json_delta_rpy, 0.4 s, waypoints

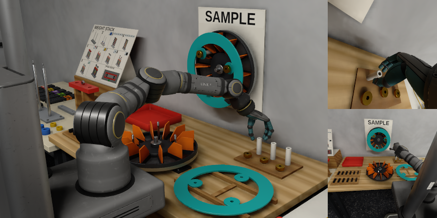R 693 15 873, 0 0 -100, 83 -56 0, 30, tips 13 18 105, 18 61 106, 3 60 105. Base. Camera -383 -813 1430, 59 74 -31, 78 -63 -4

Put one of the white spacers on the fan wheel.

{"arm": {"position": {"x": 0.3, "y": 0.2, "z": -7.3}, "rotation": {"roll": 0.0, "pitch": -0.1, "yaw": 0.0}, "thumb": {"thumb_x": 0.2, "thumb_y": 0.2, "thumb_z": -0.4}, "index": {"index_x": 0.0, "index_y": -0.9, "index_z": -0.3}, "middle": {"middle_x": 0.0, "middle_y": -0.3, "middle_z": 0.0}}, "base": {"forward": 0.0, "left": -0.1, "turn_left": 0.0}}
